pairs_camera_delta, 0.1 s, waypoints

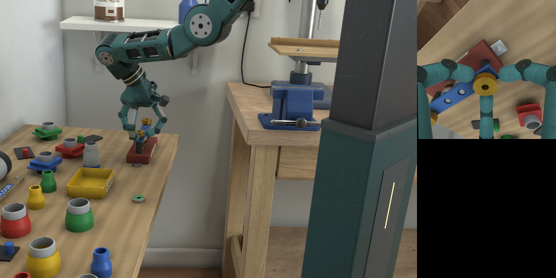R -186 -5 1292, -6 94 33, -94 6 -34, 35, tips 0 -26 136, 22 13 136, -22 13 136. Base. Camera 501, 6 -94 -33

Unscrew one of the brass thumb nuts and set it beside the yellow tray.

position x=+0 y=-1 z=+0 rotation rx=-0.9 ry=+15.8 rz=+5.6 grip=-1 thumb thumb_x=+0 thumb_y=+0 thumb_z=+0 index index_x=+0 index_y=+0 index_z=+0 middle middle_x=+1 middle_y=+0 middle_z=+0 | base forward=+0 left=+0 turn_left=+0.0
